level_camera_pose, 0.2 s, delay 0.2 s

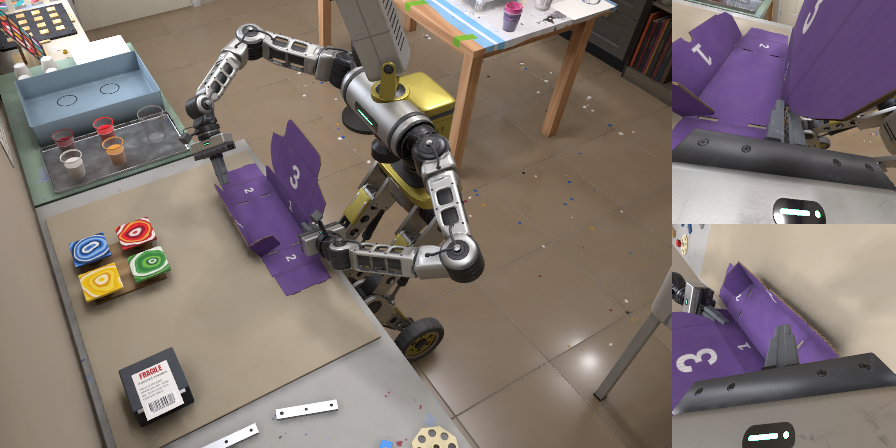R -308 1082 1196, 29 73 -61, -88 46 13, 0. L -76 1140 1075, -44 38 81, 88 3 47, 3. Base. Camera 1196, 0 72 69, 100 0 0
R423771549529573439412546513000 L481785519456538581588503547003 B500500500

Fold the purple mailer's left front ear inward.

R411772551535567434406523474000 L481785519456538581588503547000
